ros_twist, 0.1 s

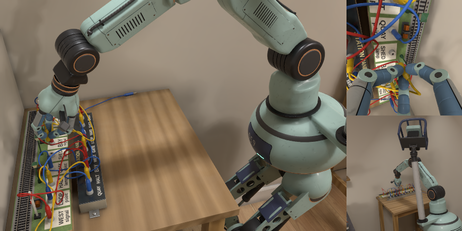R 669 19 121, 42 -20 -89, 80 -38 46, 6, tips 0 -10 145, 10 5 146, -10 5 146. Base. Camera 557 744 612, -24 -80 -55, -96 29 0

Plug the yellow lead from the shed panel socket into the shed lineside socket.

twist: {linear: {x: 0.003, y: 0.007, z: -0.089}, angular: {x: 0.00, y: 0.00, z: 0.00}}
gripper: {position: 0.000}
thumb: {thumb_x: 0.000, thumb_y: 0.000, thumb_z: 0.000}
index: {index_x: 0.000, index_y: 0.000, index_z: 0.000}
middle: {middle_x: 0.000, middle_y: 0.000, middle_z: 0.000}
cmd_vel: {linear: {x: 0.000, y: 0.000}, angular: {z: 0.00}}
